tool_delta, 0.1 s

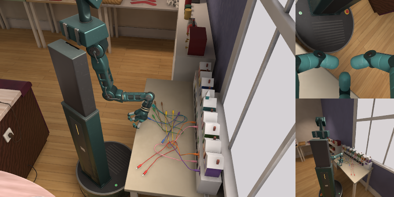R -84 1252 1121, -55 83 14, -19 -28 94, 21, tips 0 -19 137, 16 9 136, -16 9 136. Base. Camera 1309, 1 67 74, 100 -2 0

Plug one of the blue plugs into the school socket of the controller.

R501500499500500500499t500500500i500500500m500500500 B501500532
